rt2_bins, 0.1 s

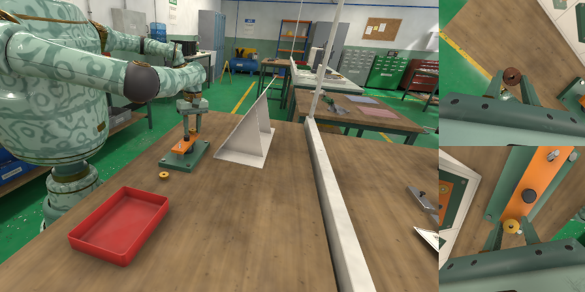R 468 54 81, -1 -1 -100, -91 -42 1, 37. L 438 337 144, 33 8 -94, 25 -97 0, 35. Base. Camera 523 -742 425, 6 89 -46, 100 -4 6

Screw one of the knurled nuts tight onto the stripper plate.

0 128 129 128 129 128 174 169 128 128 128 128 128 128 196 128 128 128
